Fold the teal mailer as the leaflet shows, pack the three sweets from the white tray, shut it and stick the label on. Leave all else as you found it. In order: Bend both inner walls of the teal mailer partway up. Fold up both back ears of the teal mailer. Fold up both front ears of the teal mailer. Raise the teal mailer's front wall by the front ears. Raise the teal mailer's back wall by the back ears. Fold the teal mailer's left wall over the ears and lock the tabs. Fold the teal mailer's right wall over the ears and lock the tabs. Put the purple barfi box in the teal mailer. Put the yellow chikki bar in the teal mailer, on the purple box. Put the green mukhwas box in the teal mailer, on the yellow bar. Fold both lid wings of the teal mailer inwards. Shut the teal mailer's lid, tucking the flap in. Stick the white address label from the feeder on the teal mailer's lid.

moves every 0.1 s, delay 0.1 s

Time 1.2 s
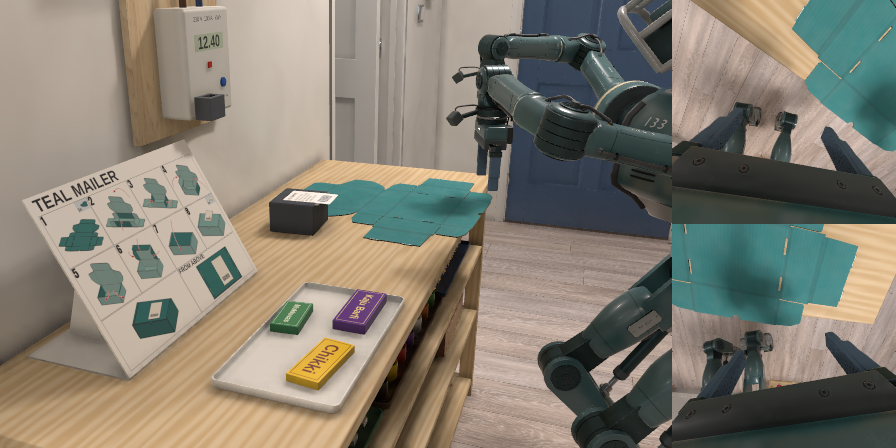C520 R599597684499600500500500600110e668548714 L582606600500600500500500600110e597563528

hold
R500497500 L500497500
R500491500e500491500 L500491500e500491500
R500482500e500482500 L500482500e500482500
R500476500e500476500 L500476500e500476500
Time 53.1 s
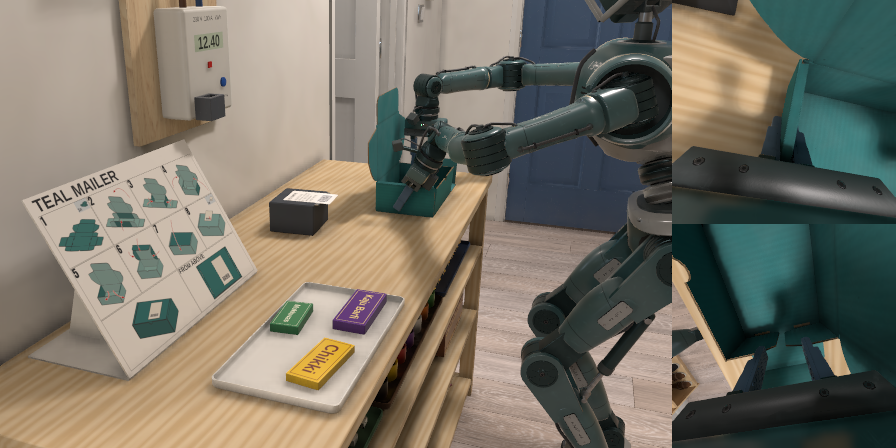C520 R561624706499600499406499533048e626567744 L539639653454588515533502594010e574583572

hold
L497521496500500501496
L497521496500500502508
hold
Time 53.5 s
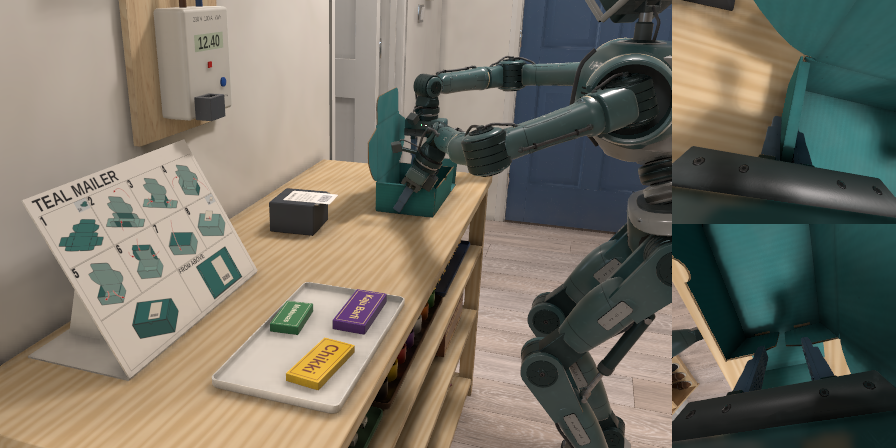C520 R561624706499600499406499533048e626567744 L539640653456588515533501594010e574583572

hold
R498502500 L498502500500500500500
hold
hold
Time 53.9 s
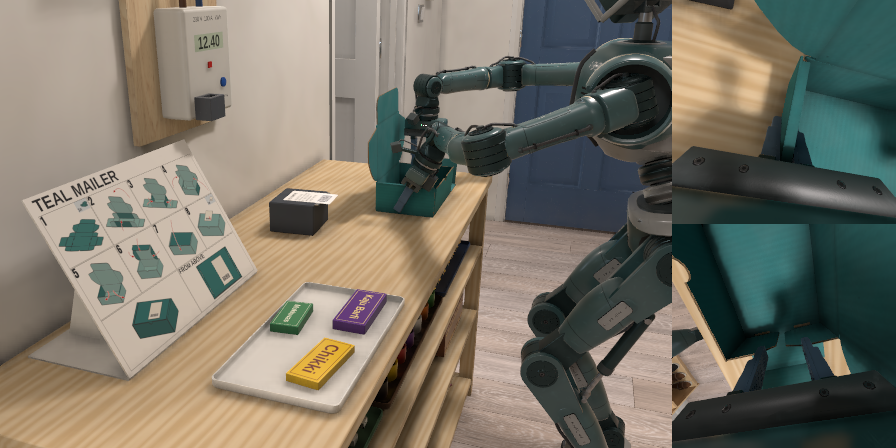C520 R561624706499600499406500533047e626567744 L539640652457589514534501594010e574582572

hold
hold
hold
R501503501 L500514497500500502500
R502504501 L500522495499500503500
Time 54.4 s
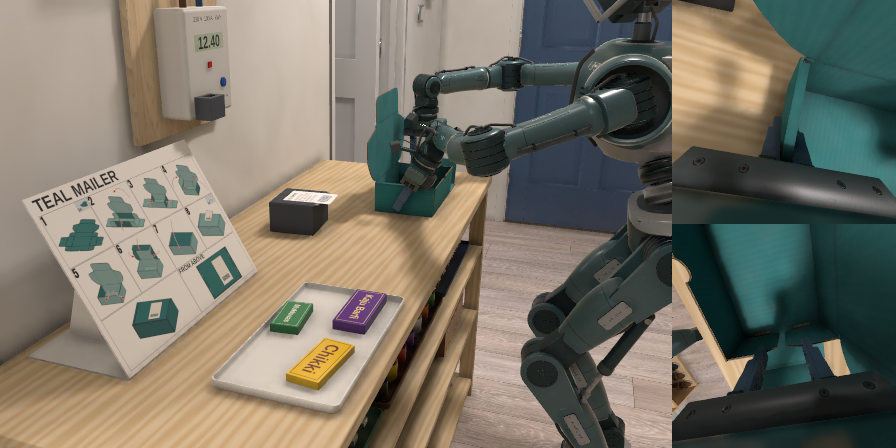C520 R561624706499600499406499533048e626567744 L538639653455588515533501594010e574583572

R502505500501500499500 L500524494
L500524495499500502500
hold
hold
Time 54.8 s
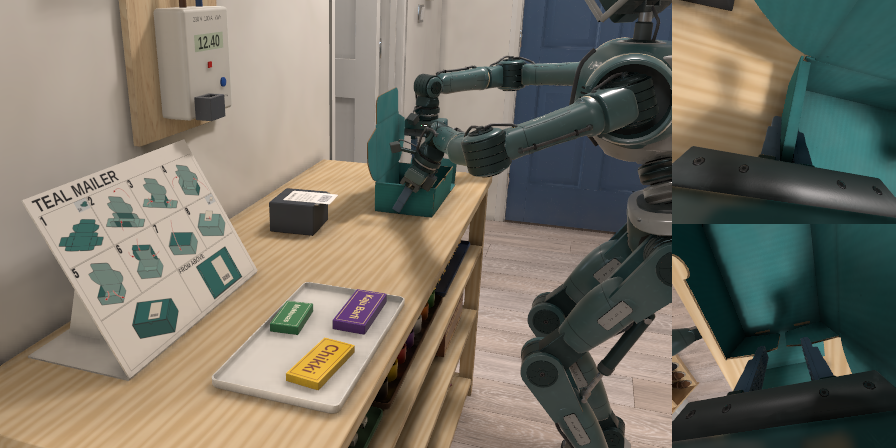C520 R562624707499600501406499534047e626567744 L539640653456589514534501594010e574583572

hold
hold
R505496498501500504513 L499517495
R510488498502501509500 L499512495
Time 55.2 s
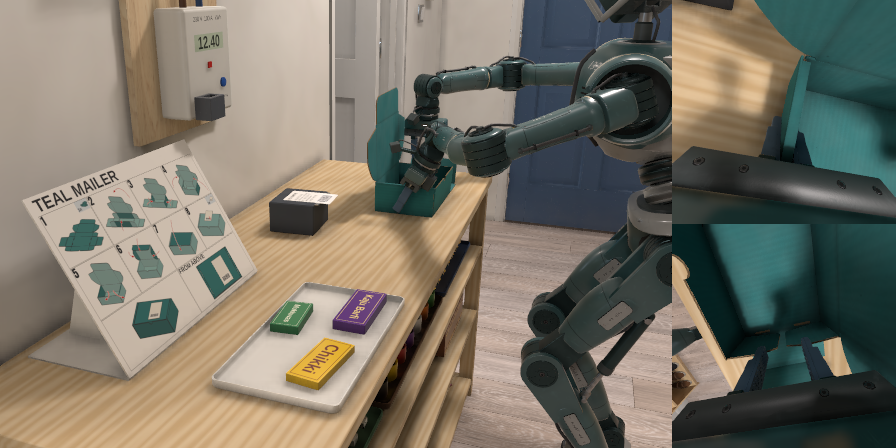C520 R562624706497600501406497534053e627567745 L539640653457589515535501594010e574583572

R511486503502508511500 L498511494
R509488510500517511500
R507493517498524511500 L499511496500500504500
R506498522496529509500
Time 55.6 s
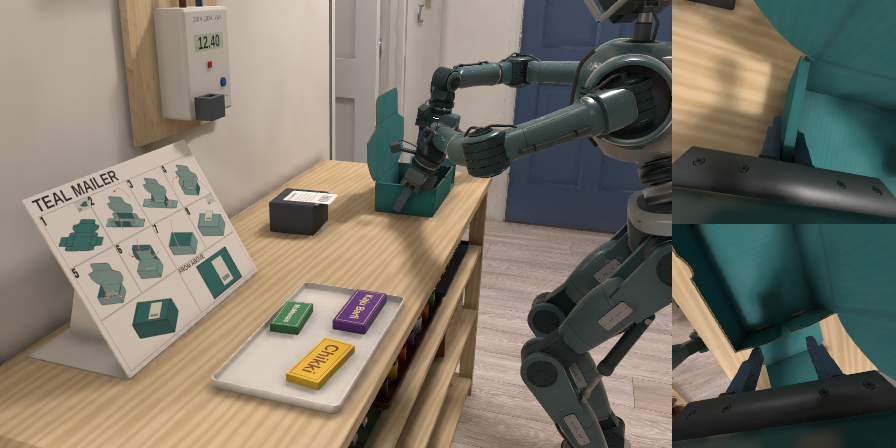C520 R567619710482598504417482552060e636566754 L539640652456589514533501594010e574583572

R505501526494530507500
R505502529493530506500e524502516
R505502531492531505500e526501516
R506504532490531505500
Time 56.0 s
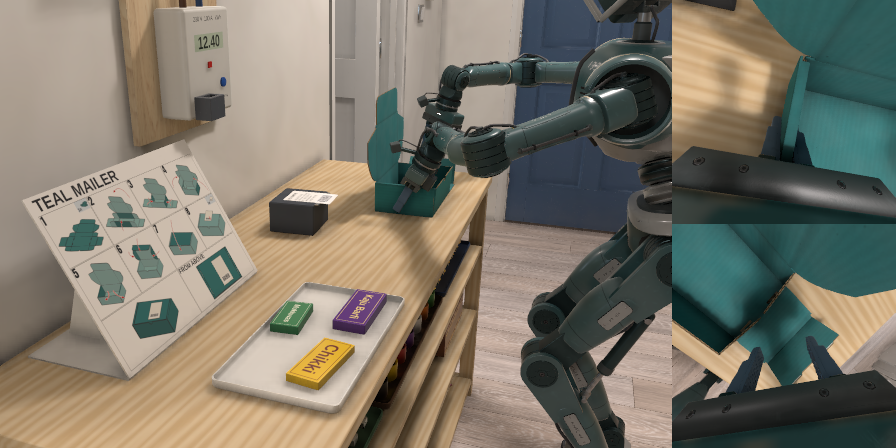C520 R569619720475597505444481581060e643567759 L539640652456589514533501594010e574583572

R505504532489531505500
R505503533490532504500
R505503532490532504500
R505503532490531504500
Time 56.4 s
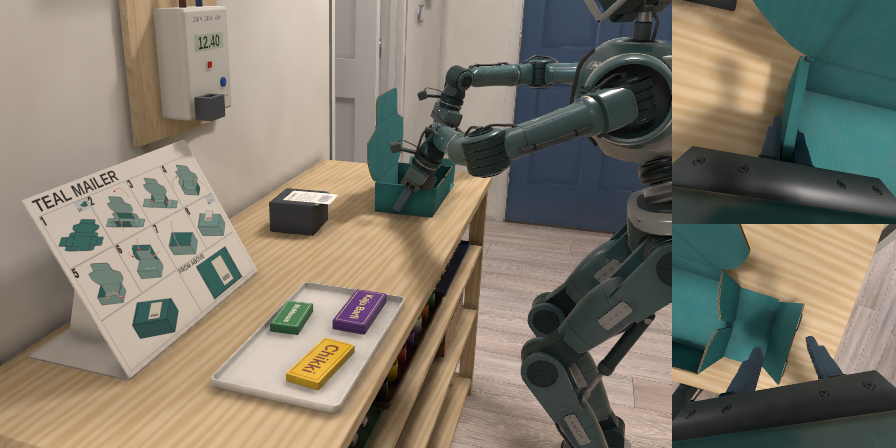C520 R571620734470595503488493599060e654569764 L539640652456589514533502594010e574583572

R505504533490530504500
R504506531491527504500
R504513521494519503500
R502520511498510501500e508503502
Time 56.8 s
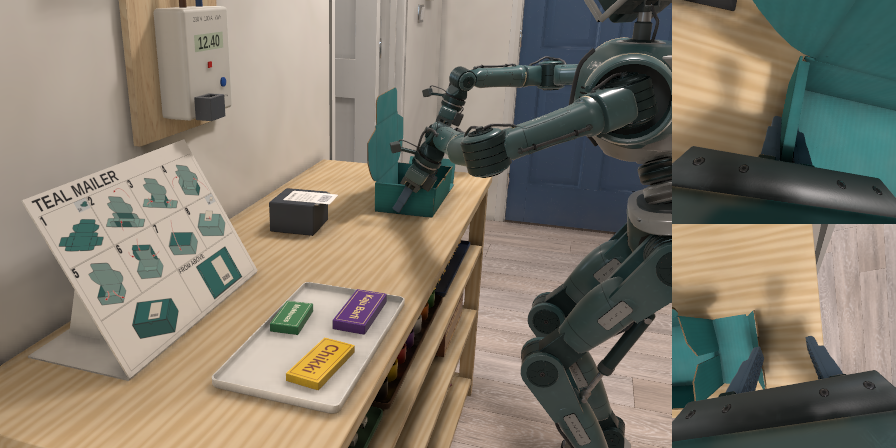C520 R574623748465594503530508595060e664571768 L539640652456589514533502594010e574583572

R500525503
R498524499500500500500
R495513488499500500500
R491499477498500501500
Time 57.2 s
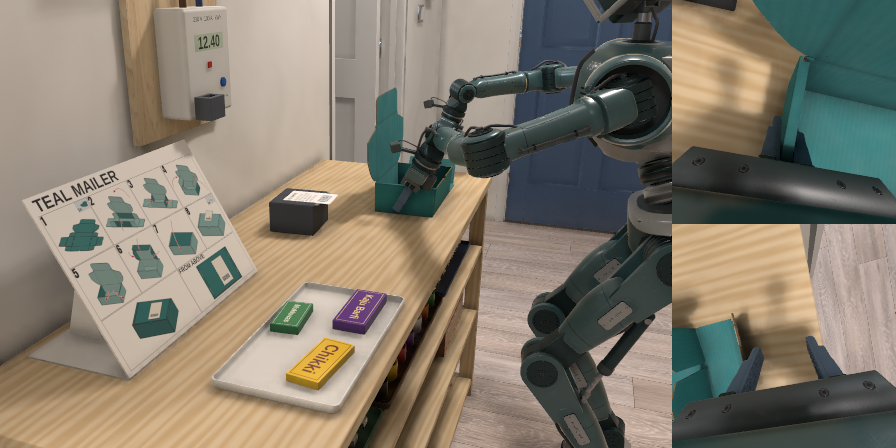C520 R573631747465594503533509594060e663573767 L539640652456589514533502594010e574583572

R487496465495500502500
R487504463493500502500
R492515477497499501500
R498522495504499499500
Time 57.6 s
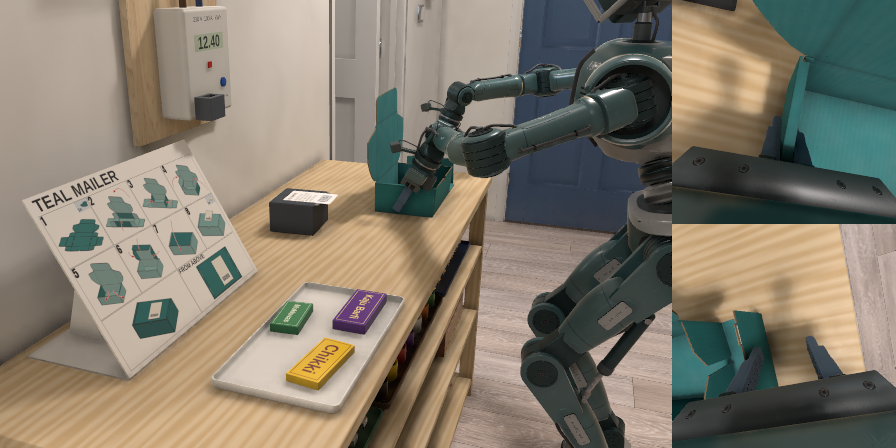C520 R569632734463593497533516593060e658576765 L539640652456589514533502594010e574583572

R501525506508500497500
R502523507510500496500e490503495
R500515503508500497500
R498507497505500498500
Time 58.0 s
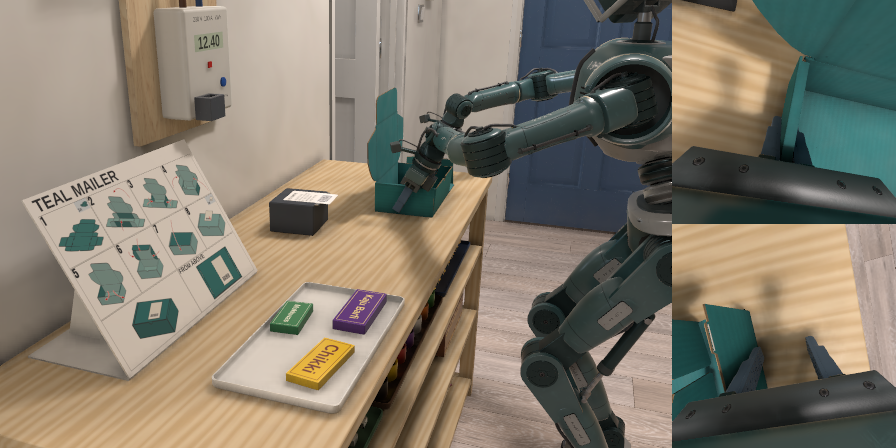C520 R569640737467594508533504594059e655577763 L538640652456589514533502594010e574583572

R498502496
hold
hold
hold
R499502498499499500500
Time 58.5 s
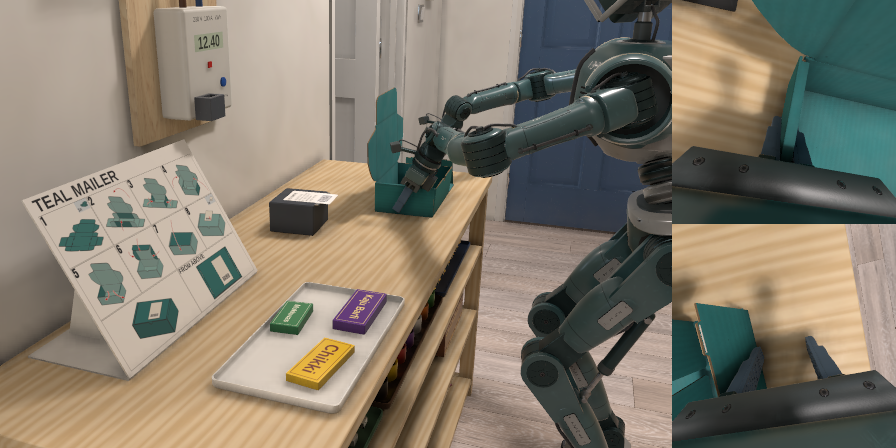C520 R569640736467594510534502594059e654578763 L538640652456589514533502594010e574583572

R499499497493499502500
R499495496487500504500
R497487493483500506500
R495481488482500507500
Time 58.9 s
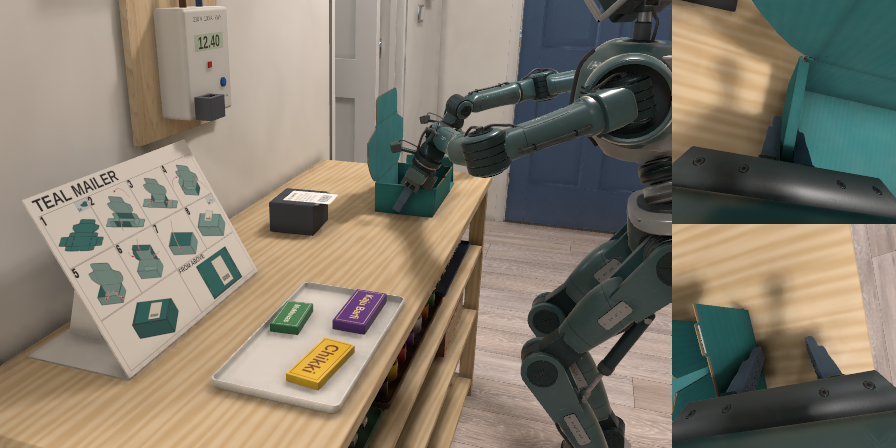C520 R569638736463593497533517593058e659578765 L538640652456588514533502594010e574583571

R493479482480499507500
R492480477479499507500
R489482471480499507500
R488485466480500507500
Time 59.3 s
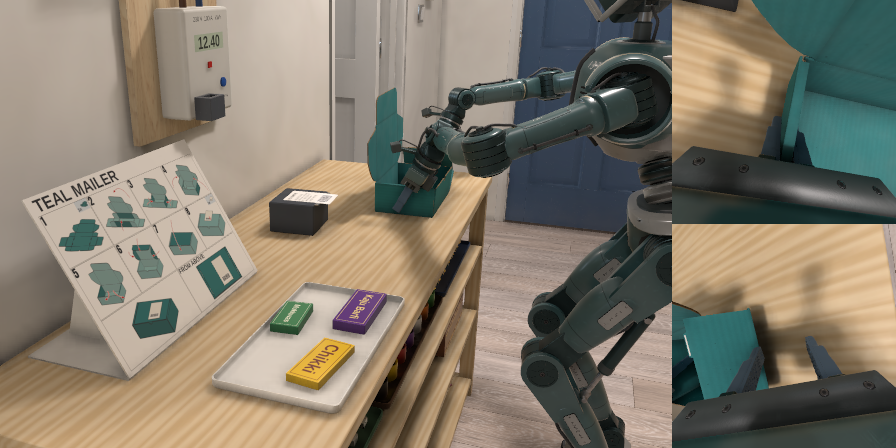C520 R567630730455586475531541586059e662578766 L538639652455588514533502595010e574583571

R486488461480500507500
R485491460482500506500e492509495
R486493462491499503500
R487493467502499499500
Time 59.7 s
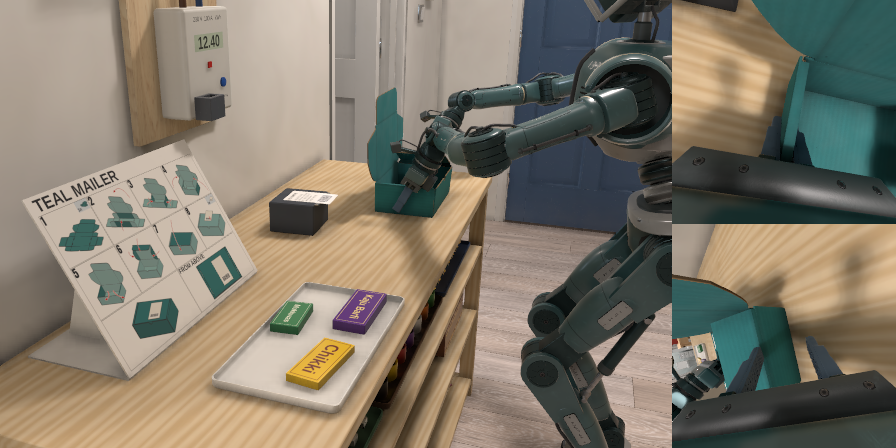C520 R561625713448572454526564572059e660581764 L538640652455588514533502595010e574583571

R490496471511499496500
R491501477516500494500
R493504486519501494500
R495507492520500493500
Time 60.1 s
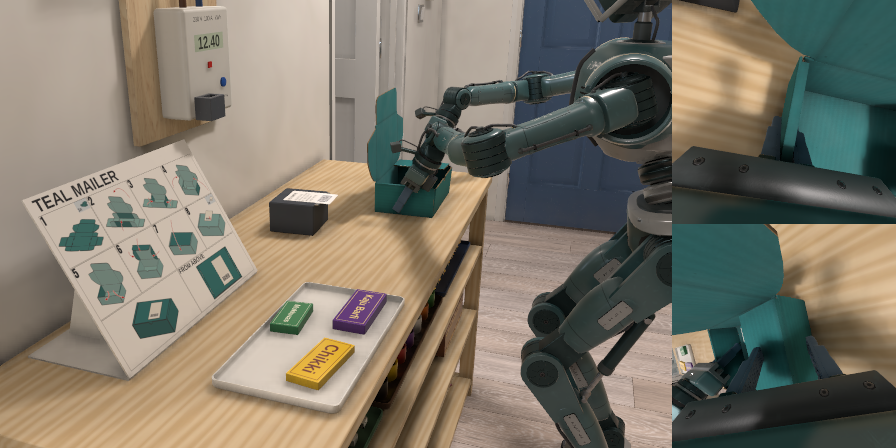C520 R558624703452581466529550581060e650580760 L538639652455588514533502595010e574583571

R498511497520500493500
R498514499519500493500
R499517499519500493500
R499516499518500493500e476494482
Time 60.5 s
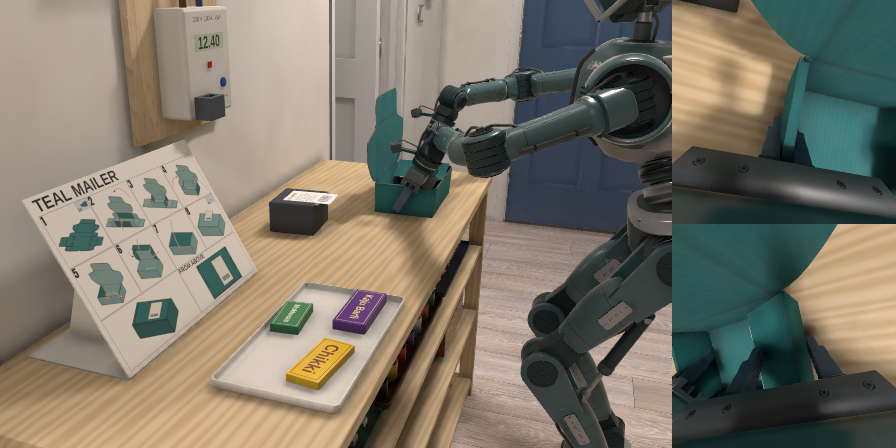C520 R557629702462592494532519593060e636576752 L538639652455588514533502595010e574583571

R499511500511500496500e484494488
Re495498496
hold
hold
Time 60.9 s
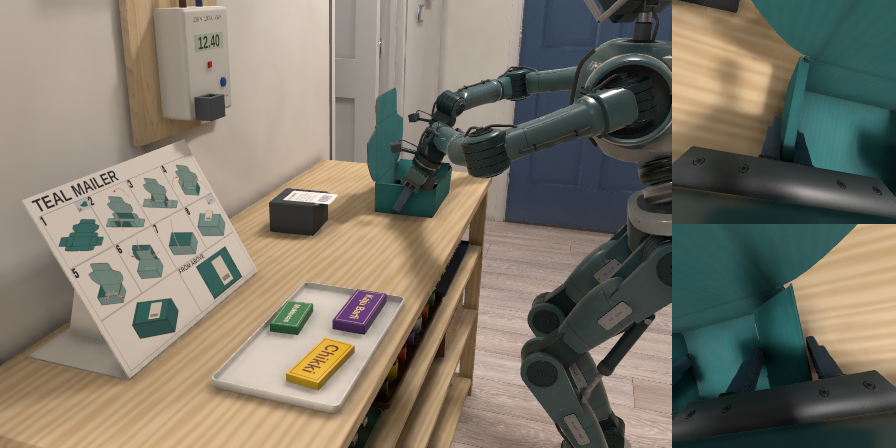C520 R557632702465594503533509594060e633575749 L538639652455588514533502594010e574583571

R499507503504500501460
R499512505508501503460
R500514507509501504460
R501511508508500505460
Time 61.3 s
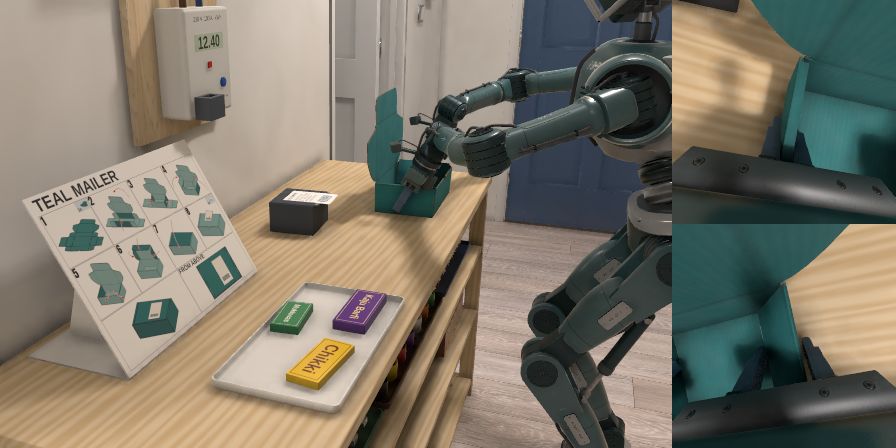C520 R557635703462592510533504594045e632576749 L538639652455588514533502594010e574583571

R501508509506500506500
R501507511504500506500
R501506510
R501506510502500500500
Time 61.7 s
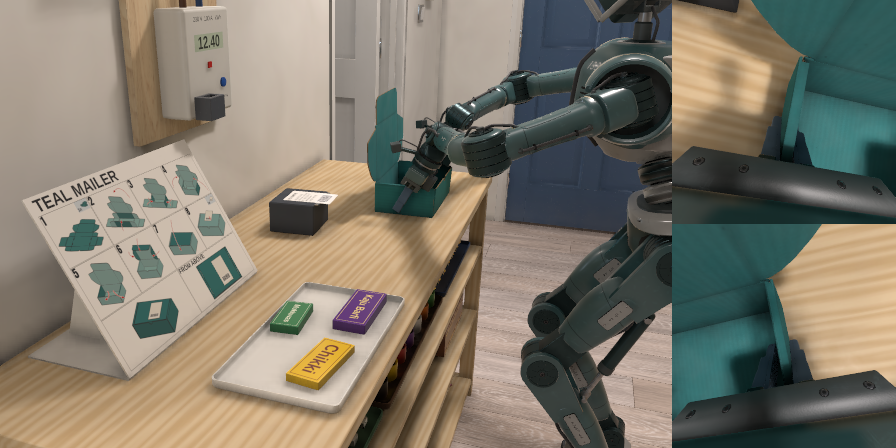C520 R558637706454588516533500595012e635578750 L538639652455588514533502594010e574583571

R501509508502501499500
R501512508503501499500
R501516508
R501520508
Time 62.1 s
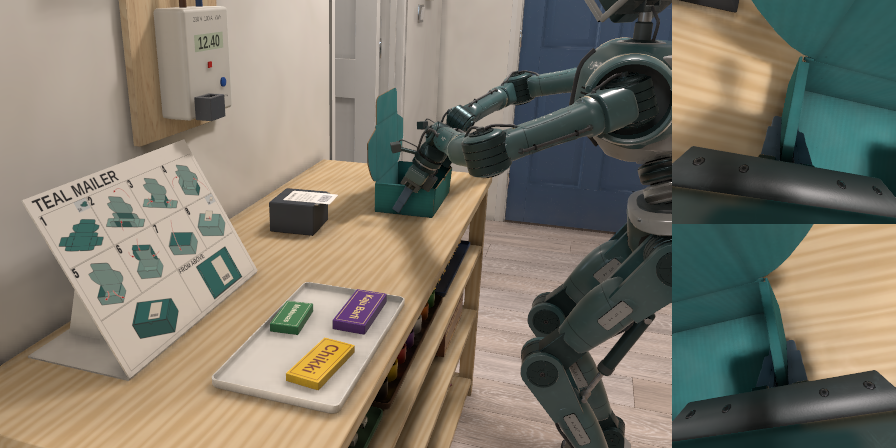C520 R558638707454587517532499595010e635578750 L538639652455588514533502594010e574583571

R502522509
R502523509
R502523509
hold
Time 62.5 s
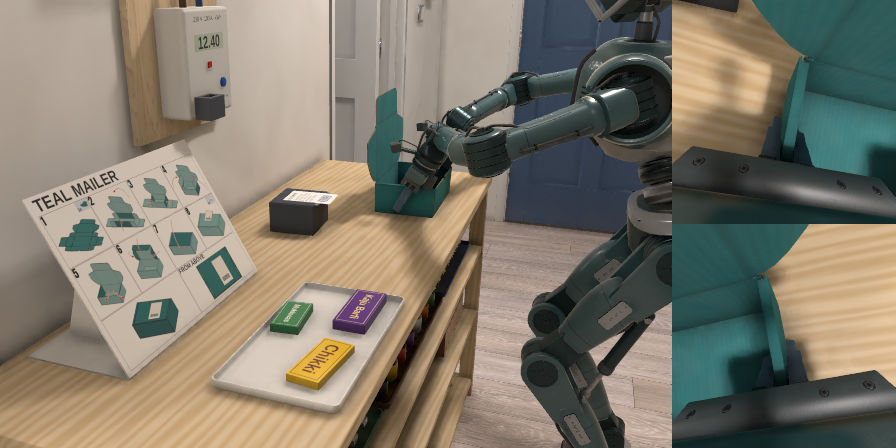C520 R558639707454587517532499595010e635579750 L538639652455588514533502594010e574583571

hold
hold
R501522510
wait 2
R500512507502501500530e500500500 L500508498499501503540
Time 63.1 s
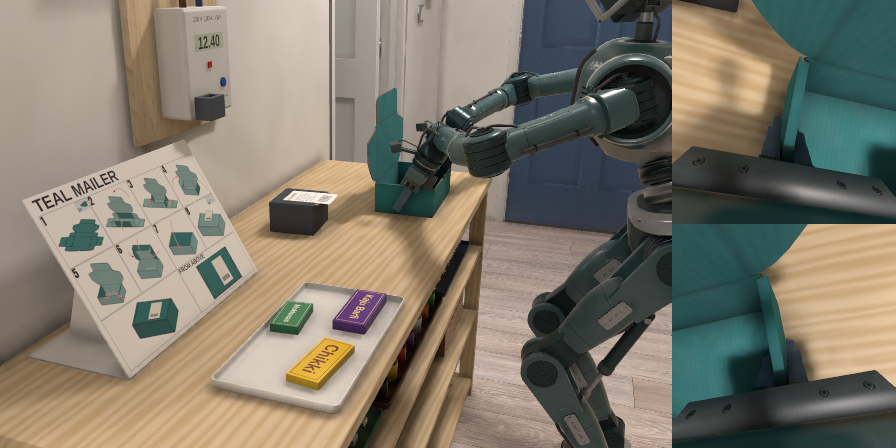C520 R558639707455588516532499595010e635579750 L538639652455588514533502594010e574583571

R499501503 L500502498499501503540
R502489502502501500500 L504491497499500502540
R506476499500500500500 L508478496500500500540
R511464495498500499500 L510465496501500498540e497482492
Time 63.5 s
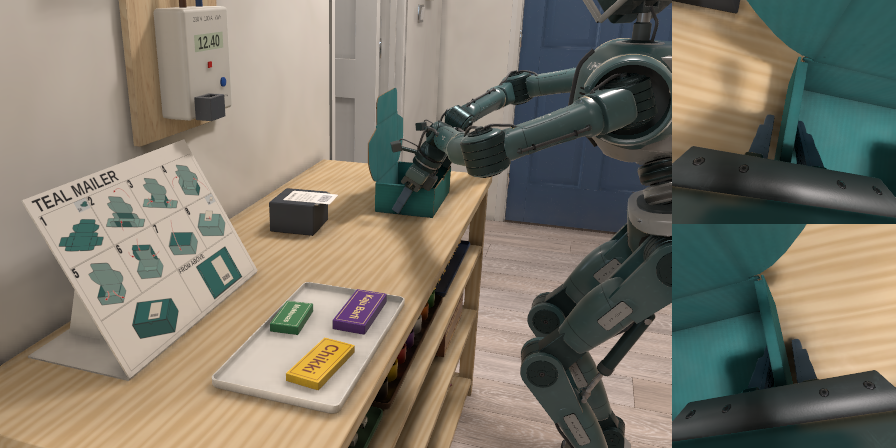C520 R559638707457589518534497594028e634577750 L539639651455589512533504594033e574582571

R513459494497500497500 L513460495501500497540e497480491
R516460497497500496500 L514460493501500496533e498481490
R521463502497499497500 L515463487500500496500e500483486
R530468511498500497500 L516468475499500496500e503482478
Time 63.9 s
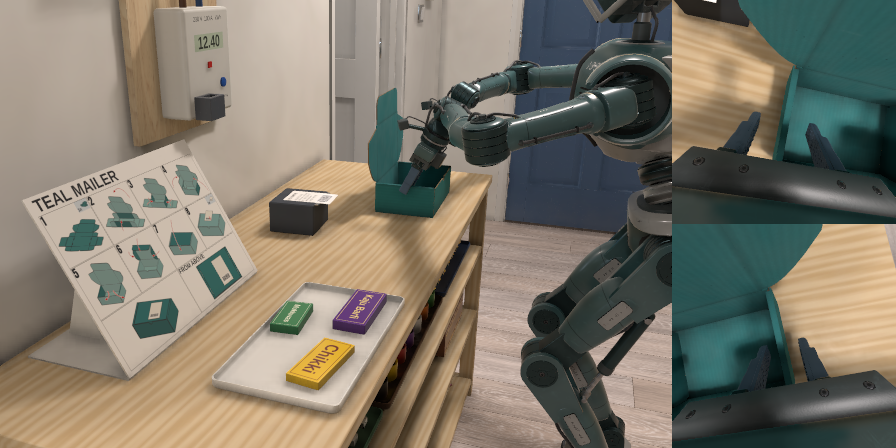C520 R564622706460591515533499594040e636570753 L545623649459590514533501594069e573575567

R538474519499500497500 L518474464499500497500
R543479525499500497500 L519478456499500497500
R545480527499500497500e544487523 L519480453499500497500
R546481528499500497500e549488521 L519481451499500497500
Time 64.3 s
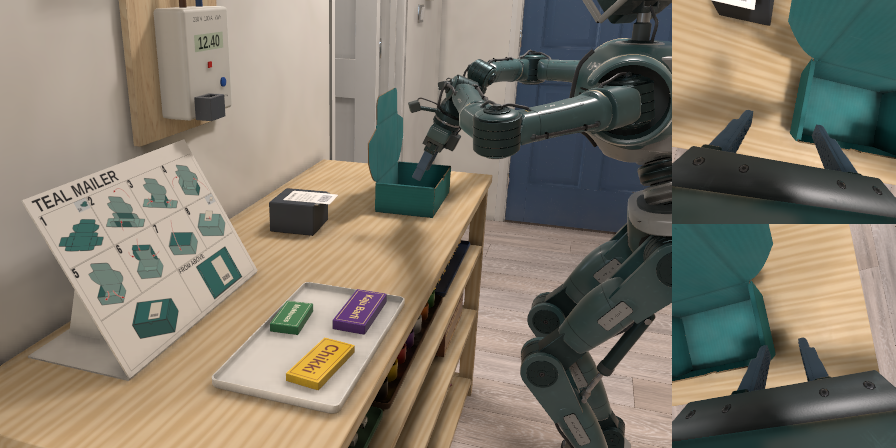C520 R579610712463592513533500594040e648564762 L552611635463592513533500594084e577569554

R544481527499500497500e550490518 L519481452499499497500
R538484523499500497500e544492513 L516483459
R530488518e534495508 L513489469498500498500
R516494510e519498504 L506493483
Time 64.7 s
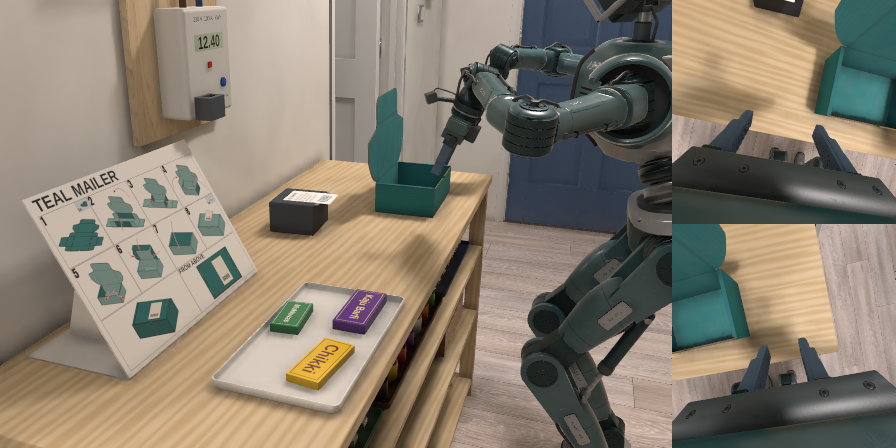C520 R598602724467594511533501594040e672559770 L561602615466593512533500594084e589563534

R505499504500500499500e506500501 L502498494
Re500500500
hold
hold
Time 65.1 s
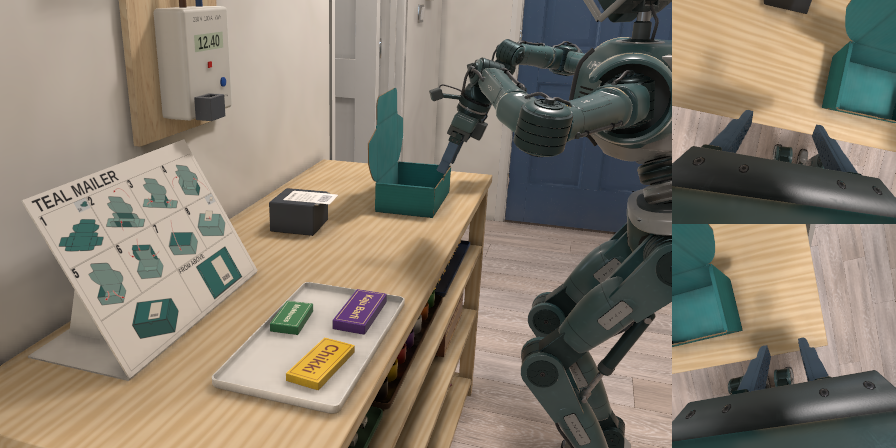C520 R601601726468594511533500595040e673559770 L562601612467594511533500594084e590562533

hold
R501500501
R502500501 L501500500
hold
hold
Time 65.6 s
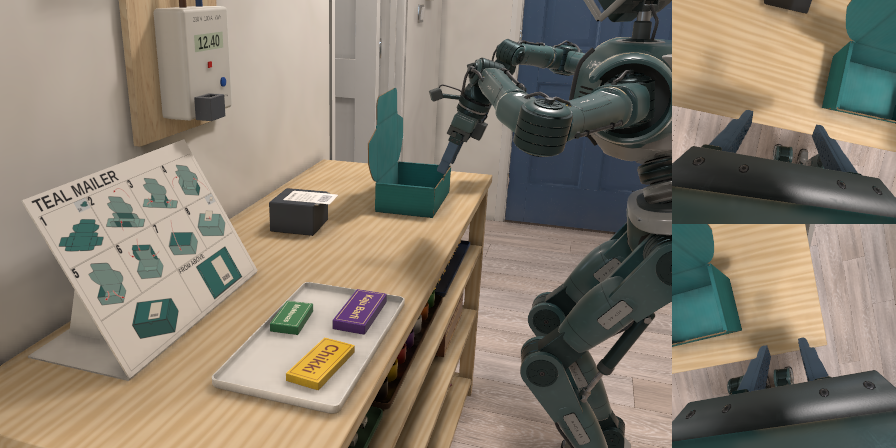C520 R601601726468594511533500594040e674559771 L562601612467594511533500594084e590562533

hold
R500500500 B500501499
B501505497
B502511494
B503518490
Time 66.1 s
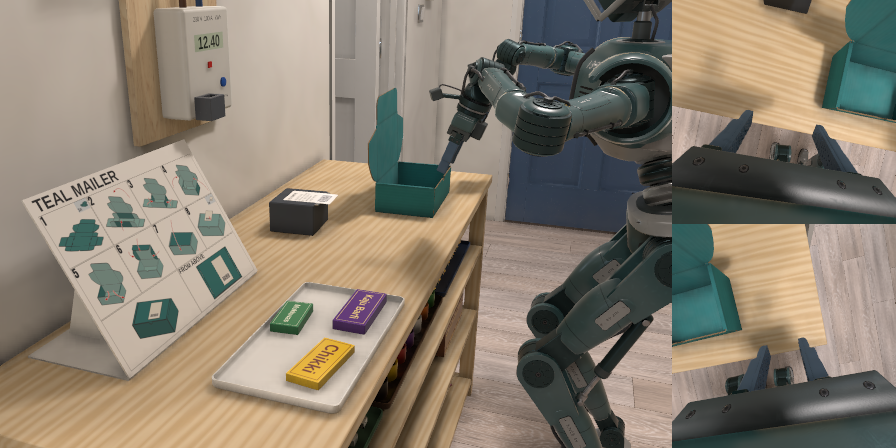C520 R602601726468594511533500594040e674559770 L562601612467594511534501594084e589562533

B504523487
B505528484
B506532482
B507535480
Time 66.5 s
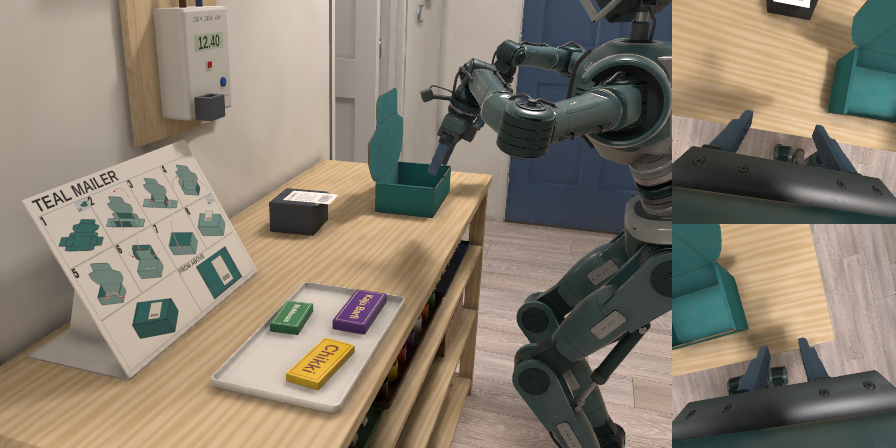C520 R600600720468594512537500593040e674559762 L556601608468594512537501593084e581562528

B507536479
B507536479
B507536479
B507535480
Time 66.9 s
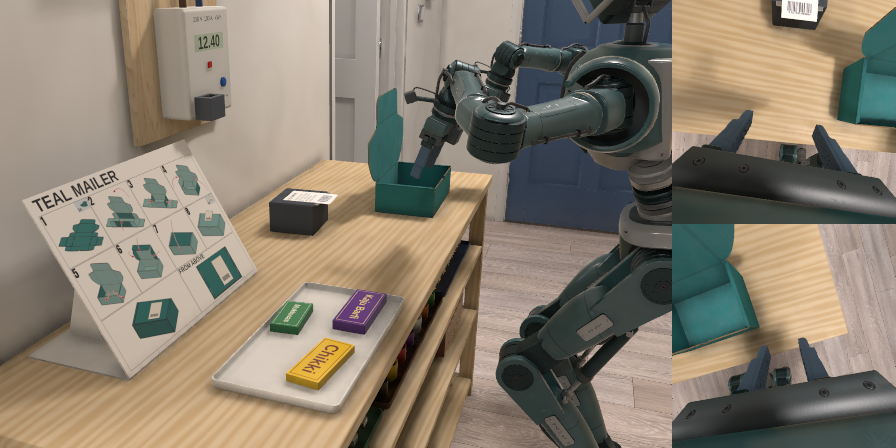C520 R597600711469594514543500590040e674559749 L546601602468594514543500590084e567562521

B506533481
R500500500 B505530483
B504526485
B504521488
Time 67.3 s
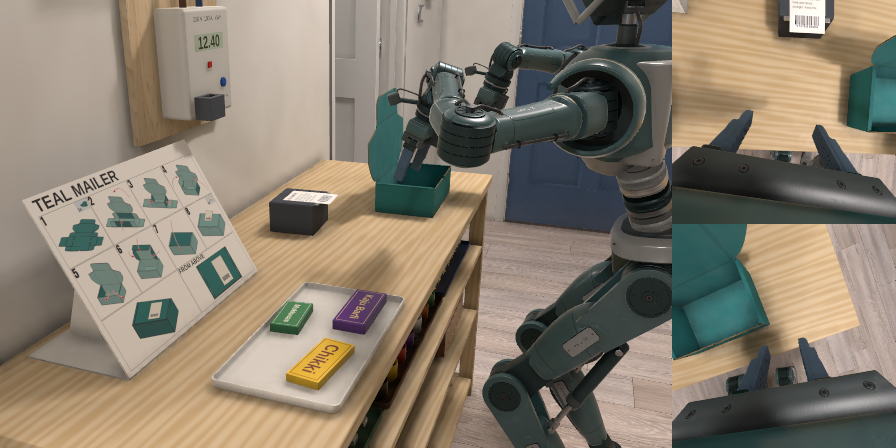C520 R595600703470594516547500588040e673559737 L538601597469594516548500588084e554562516

B503515491
B502509495
hold
hold
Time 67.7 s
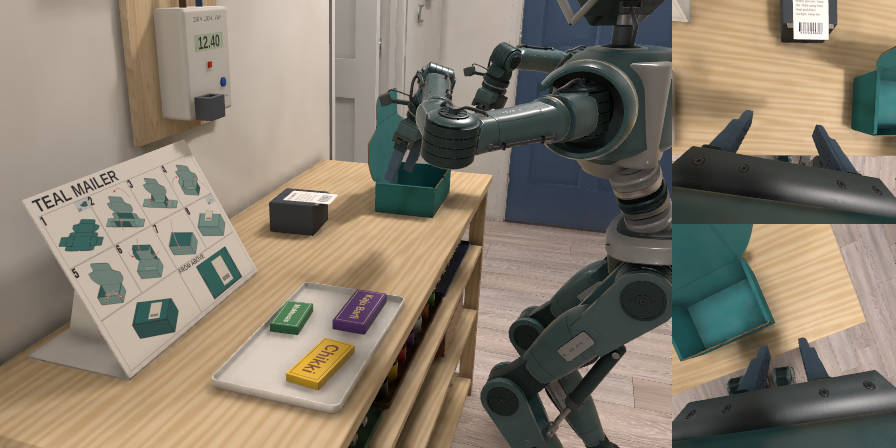C520 R593600700470594517549500587040e672559731 L534601595470594517550500587084e547562513

hold
hold
hold
L496502487498506500500
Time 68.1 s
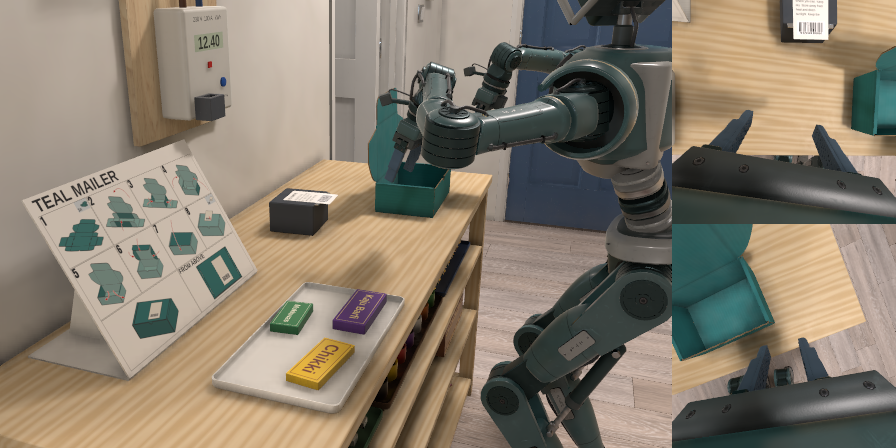C520 R593600700470594517549500587040e672559731 L534601595470594517550500587084e547562513

L492504473497512499500
L488507458495518498500
L486508451494523498500
L485509446493525498500
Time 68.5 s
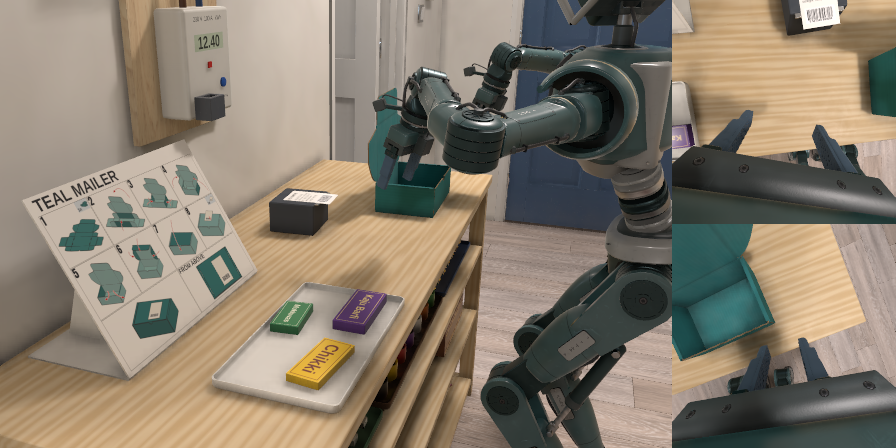C520 R593600700470594517549500587040e672559731 L530604580476596518569504572084e558561498

L484508445492526498500
L484509445492527497500
L484509445492527497500
L485509445492527498500
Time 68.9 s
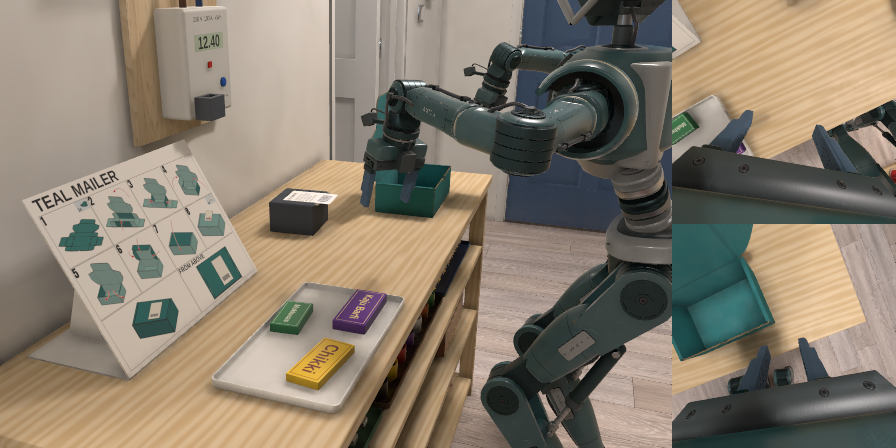C520 R593600700470594517549500587040e672559731 L525607560486598516589506545084e570559489

L485509445492528498500
L485509444492528497500
L484508444492527497500
L484508444492526498500
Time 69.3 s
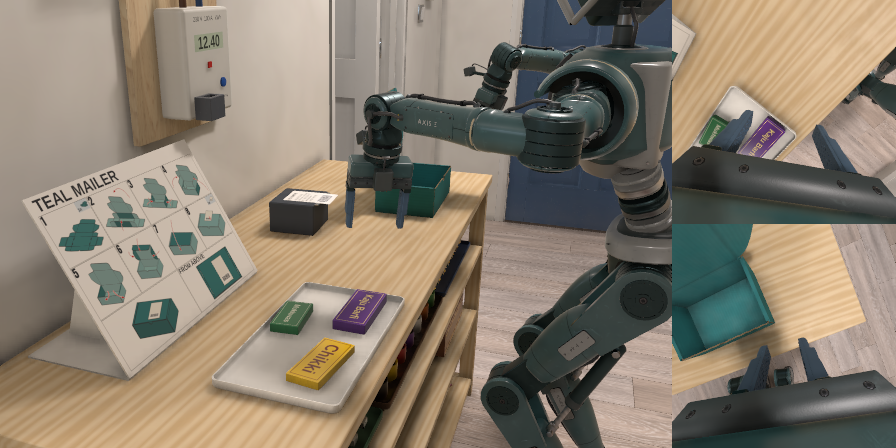C520 R593600700470594517549500587040e672559731 L518611534496600509600504502084e579556484

L485509446493525498500e504502497
L487514453494522498500
L489519463495518499500
L493526478496510500500
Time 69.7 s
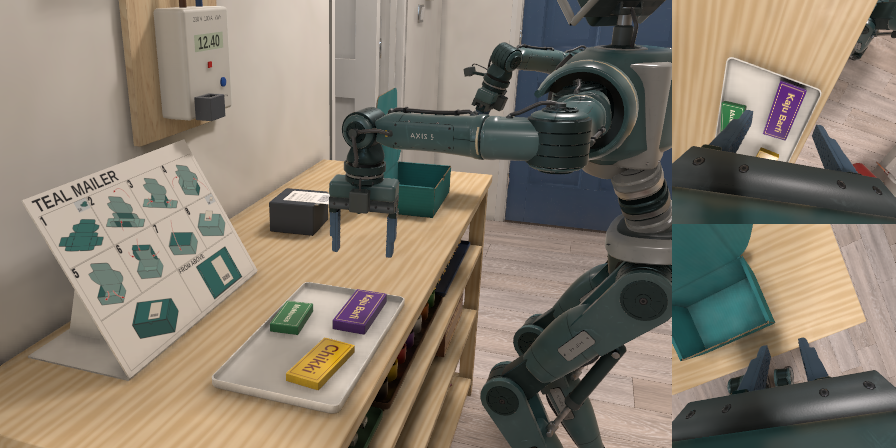C520 R593600700470594517549500587040e672559731 L513615516500600502596501474084e580557483

L497528491498504500500
L499518499
hold
L500500501
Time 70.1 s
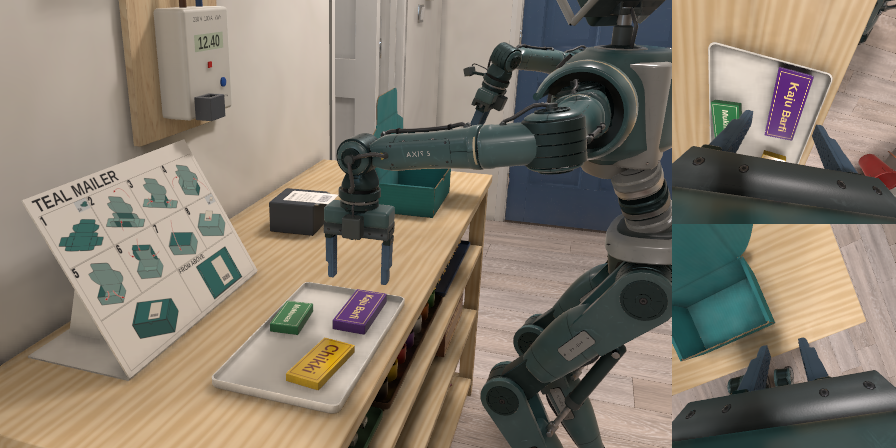C520 R593600700470594517549500587040e672559731 L512624512500600500595500468084e579557484

hold
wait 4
L501500500
hold
hold
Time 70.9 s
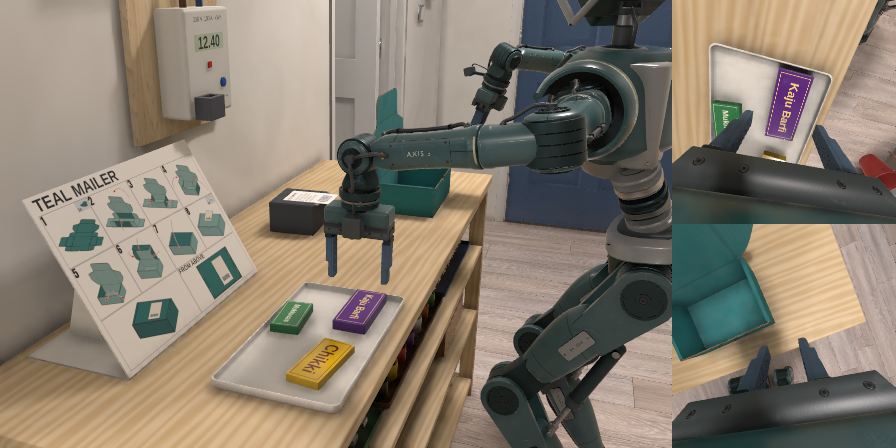C520 R593600700470594517549500587040e672559731 L512624512500600500595500468084e579557484

hold
L501512501500501500497
L501524502
L501532502500501500500
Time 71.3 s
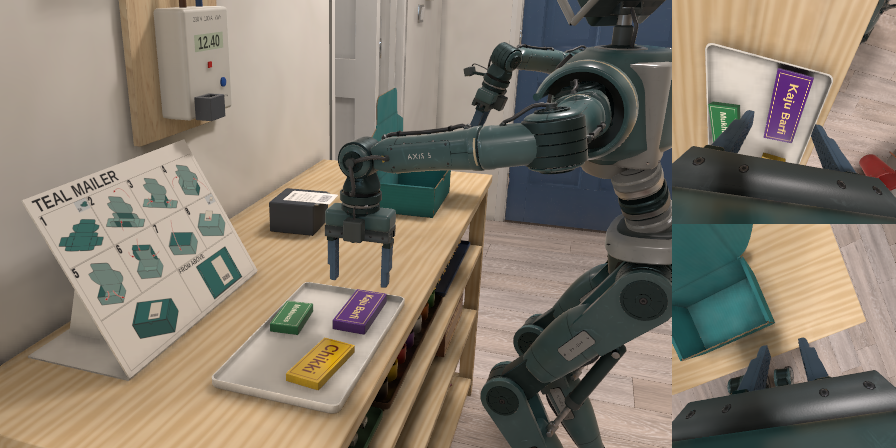C520 R593600700470594517549500587040e672559731 L512629513500600500594500467081e579557484

L500532501
L501526500
L501518500
L500510501
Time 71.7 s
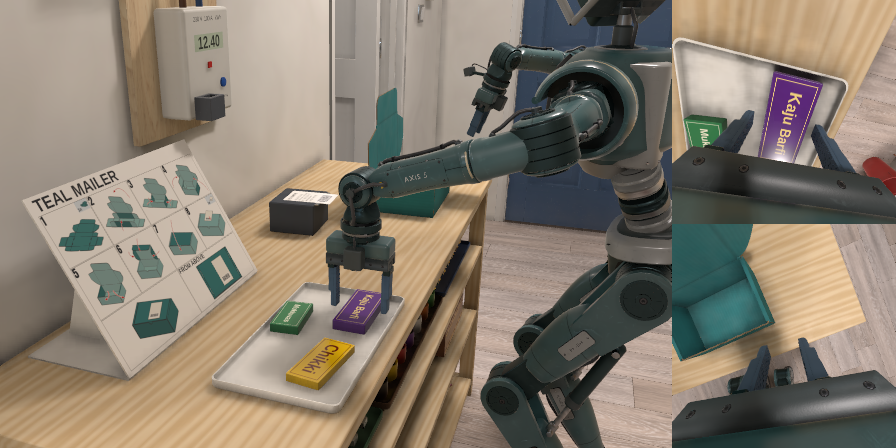C520 R593600700470594517549500587040e672559731 L512639513500600500594500467081e576558485

hold
hold
hold
L501499499500500500472
L502499498
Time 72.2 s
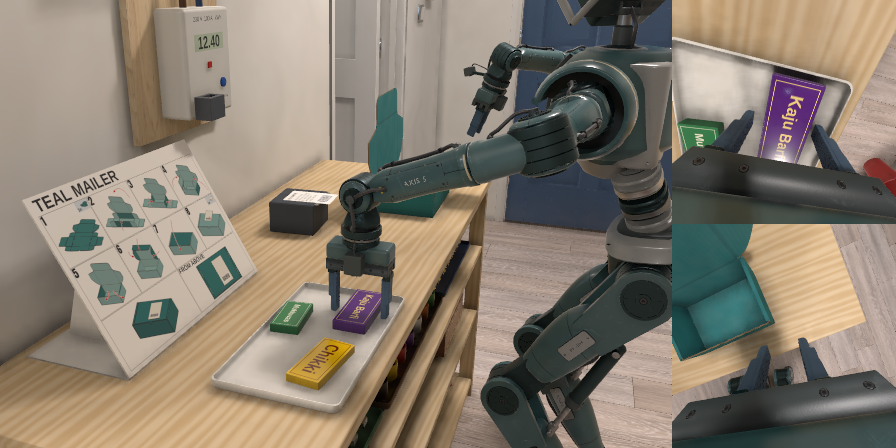C520 R593600700470594517549500587040e672559731 L512640513500600500594500467081e576558485

hold
L500498500
L500487501
L500473501
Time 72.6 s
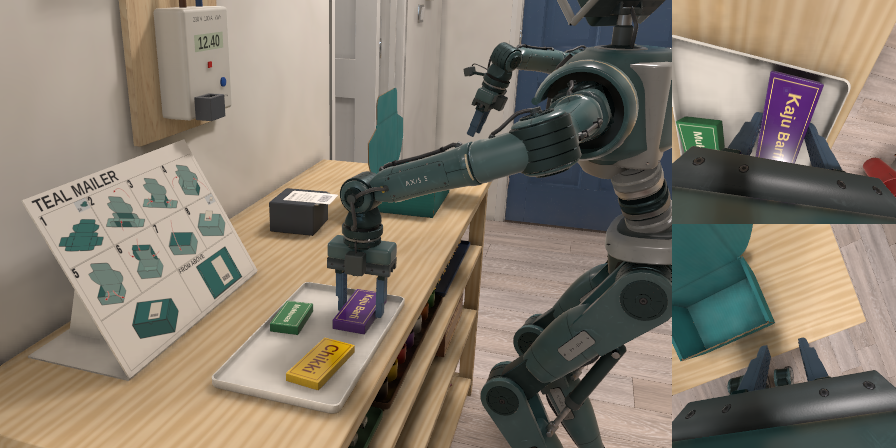C520 R593600700470594517549500587040e672559731 L513638513500600500594500466058e577558485

L501463502
L501460506
L503466516
L506473527
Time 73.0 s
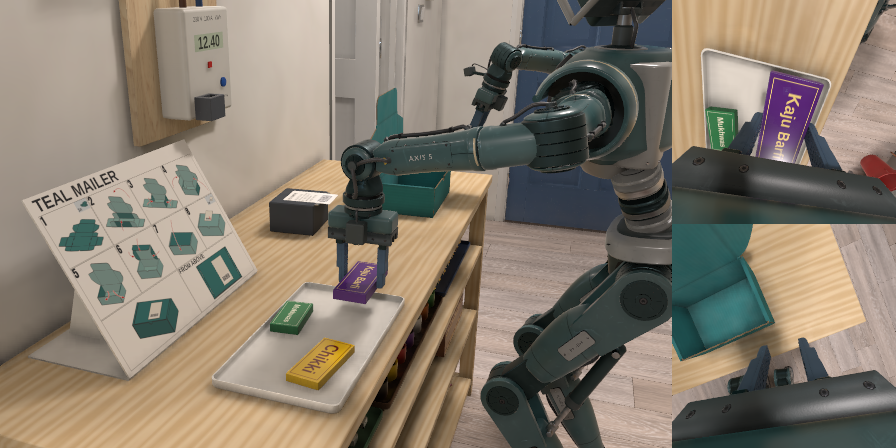C520 R593600700470594517549500587040e672559731 L513623516500600500594500466058e579556484

L510483540
L512489549
L514493554
L514494556501500500500
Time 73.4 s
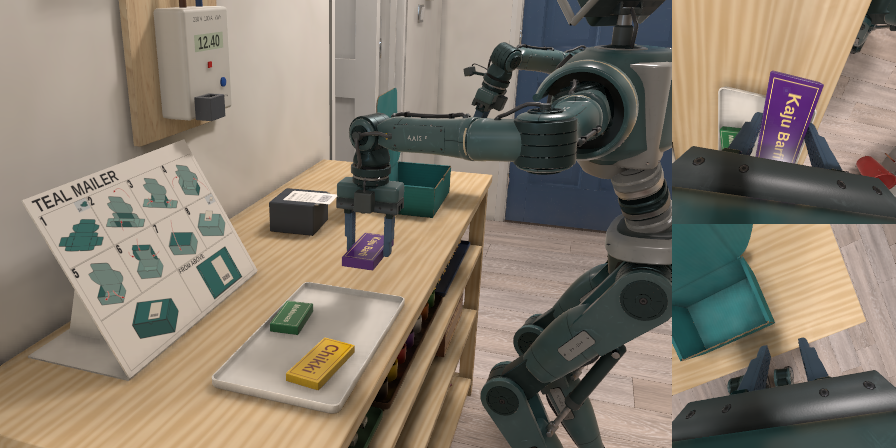C520 R593600700470594517549500587040e672559731 L518618534500600499594500466058e574558486

L515494556
L514494555
L514494556e469507524
L514494556e468504527
